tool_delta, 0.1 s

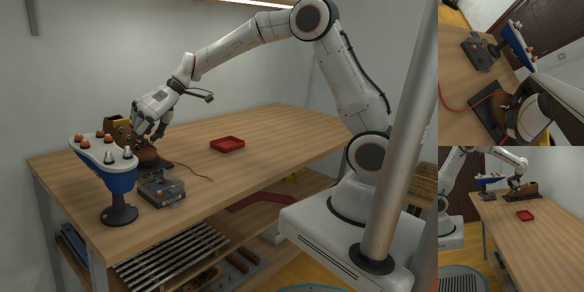R -221 371 921, -32 94 13, -54 -6 -84, 1, tips 24 49 154, 25 83 156, 9 61 105, -14 57 94, -30 56 85. Base. Camera 445, 2 37 93, 100 -4 0

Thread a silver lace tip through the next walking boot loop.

R500500501500500500502t500498500i500502500m500500500r500500500l500500500 B500500500
